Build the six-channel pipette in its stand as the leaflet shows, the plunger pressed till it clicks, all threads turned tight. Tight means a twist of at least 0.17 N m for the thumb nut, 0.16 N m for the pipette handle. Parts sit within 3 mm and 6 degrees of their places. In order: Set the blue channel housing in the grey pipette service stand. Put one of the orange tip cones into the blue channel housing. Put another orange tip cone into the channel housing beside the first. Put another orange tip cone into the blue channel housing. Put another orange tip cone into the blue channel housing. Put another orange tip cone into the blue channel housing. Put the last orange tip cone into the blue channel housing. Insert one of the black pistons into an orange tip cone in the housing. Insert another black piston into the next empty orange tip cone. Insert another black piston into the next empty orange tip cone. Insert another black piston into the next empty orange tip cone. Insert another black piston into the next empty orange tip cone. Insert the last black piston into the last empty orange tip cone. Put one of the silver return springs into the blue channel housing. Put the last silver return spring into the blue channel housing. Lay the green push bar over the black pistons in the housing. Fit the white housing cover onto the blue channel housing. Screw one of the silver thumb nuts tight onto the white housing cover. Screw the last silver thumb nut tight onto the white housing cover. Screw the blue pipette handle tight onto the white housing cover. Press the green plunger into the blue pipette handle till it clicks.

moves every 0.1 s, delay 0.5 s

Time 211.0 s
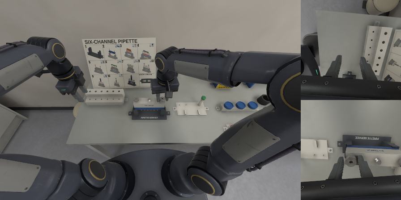C556 R517621334500600499403500476033e562530278 L426610332500600500500500600042e415535256 E494555

R501500500500442500500
R501499499500441501500
R500499499500441501500
R501499499501441500500
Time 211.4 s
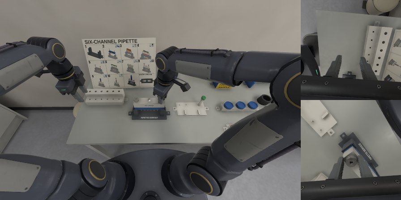C556 R517621334500600499455499411033e564531279 L426610332500600500500500600042e415535256 E494555

R501500499501442500500
R500500499500441500500
R500500499500442500500
R501499499500442500500
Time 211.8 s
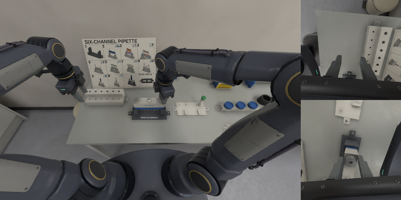C556 R517621334500600499536499407033e566532281 L426610332500600500500500600042e415535256 E494555

R501499499500445500486
R500499499500464500500
R500500499500486501500
hold
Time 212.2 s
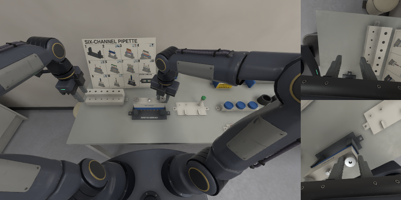C556 R517621334500600500594500466033e568532282 L426610332500600500500500600042e415535256 E494555

R501500500500500500500
hold
hold
hold
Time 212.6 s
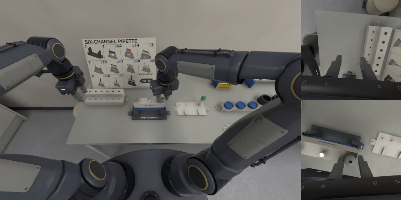C556 R517620334500600500595500532033e569533283 L426610332500600500500500600042e415535256 E494555

R501500499500524500500
R501501499500547500500
R501501499500558500500
R501501499500559500500
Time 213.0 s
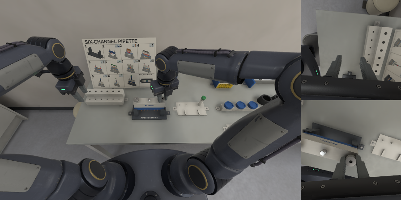C556 R517620334500600499593500538023e569533283 L426610332500600500500500600042e415535256 E494555

R501501499500559500500e493497496
R501501499500559499500
R501501499500560499500
R501501499500559500500
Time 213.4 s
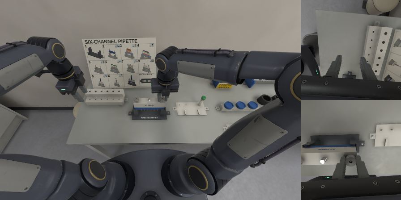C556 R517621334500600499600500496023e569533283 L426610332500600500500500600042e415535256 E494555

R501501499500559500500
R502501499499558500500
R502501499499560500500
R502501498500558500500
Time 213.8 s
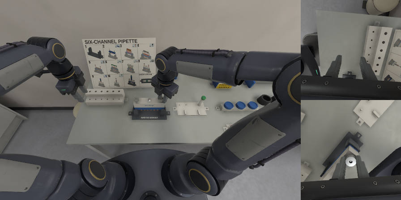C556 R517621334500600500563500423023e566532281 L426610332500600500500500600042e415535256 E494555

R501501498500558499500
R501501498499559500500
R501501498499560500500
R501501498499560500500
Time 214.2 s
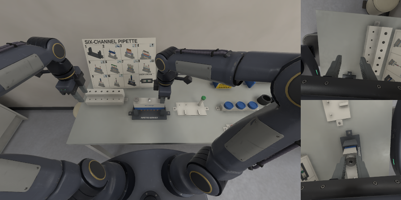C556 R517621334500600500494500400023e565531280 L426610332500600500500500600042e415535256 E494555

R501501498499559500500
R501501498499559500500e491498496
R501501498500560500500
R501501498500558499500
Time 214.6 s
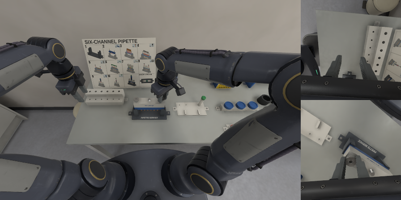C556 R517621334500600500416500446023e563531279 L426610332500600500500500600042e415535256 E494555

R501501499499559500500
R501501499499559500500
R501501499500558500500
R500501499500560499500
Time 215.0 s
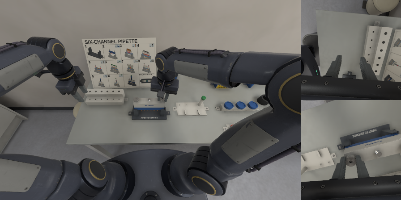C556 R517621334500600500404500528023e561530277 L426610332500600500500500600042e415535256 E494555

R500501499500559499500
R500501499500554500510
R500501499500535500500
R500501499500514500500
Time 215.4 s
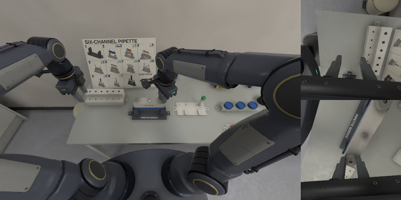C556 R517621334500600500457500590023e558529276 L426610332500600500500500600042e415535256 E494555

R501500499
R501499499500496500500
R501499499500476500500
R500499499500454500500
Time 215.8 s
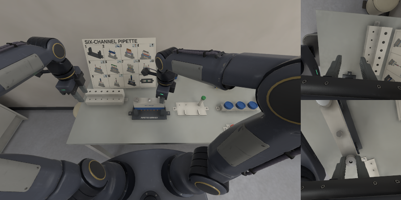C556 R517621334500600500534500594024e555529274 L426610332500600500500500600042e415535256 E494555

R500498499500443500500
R500499499500440501500
R501499499500442501500
R501499499500442501500
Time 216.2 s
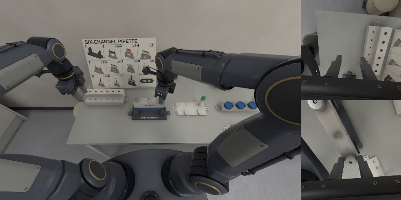C556 R517621334500600499538501593033e554529274 L426610332500600500500500600042e415535256 E494555

R501499499501440500500
R500500499501440500500
R500500499500441500500
R500500499500441500500
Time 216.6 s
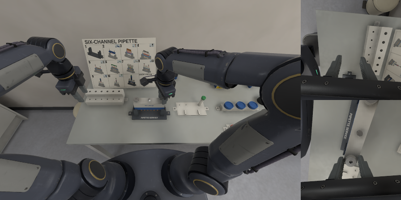C556 R517621334500600499456501590033e558529276 L426610332500600500500500600042e415535256 E494555

R501499499500441500500e502501502
R501499499500441500500
R500499499500441500500
R501500499500440500500
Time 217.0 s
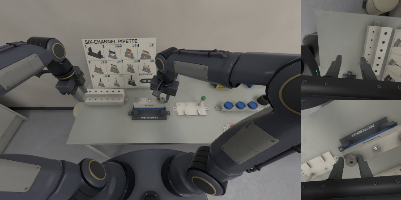C556 R517621334500600500403500525033e561530277 L426610332500600500500500600042e415535256 E494555

R501500499500440500500
R500500499500441500500
R500499499500440500500
R500499499500440500500
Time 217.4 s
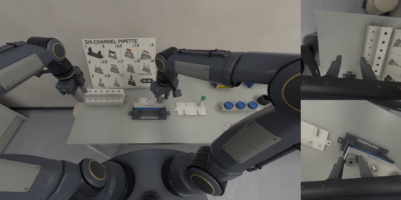C556 R517621334500600500412500453033e562530278 L426610332500600500500500600042e415535256 E494555

R500499500500441501500
R501500500500441501500
R501500499500440500500
R500500499501445500467
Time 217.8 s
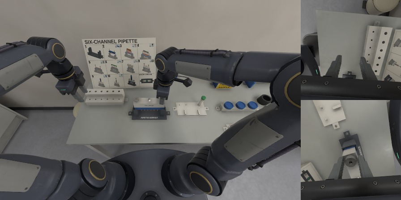C556 R517621334500600500489500401033e564531280 L426610332500600500500500600042e415535256 E494555

R500499499500464500500
hold
R500499499500498500500
hold
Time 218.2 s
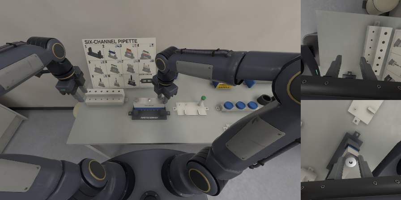C556 R517621334500600499560500420033e566532281 L426610332500600500500500600042e415535256 E494555

hold
hold
hold
R501500499500522500500
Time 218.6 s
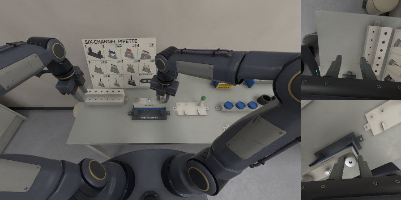C556 R517621334500600499592499461025e567532282 L426610332500600500500500600042e415535256 E494555

R501501499500544500500
R501501499500554500500
R501501499500554500500
R501501499500555500500e493498495
R501501499500554500500
R501501499500554499500
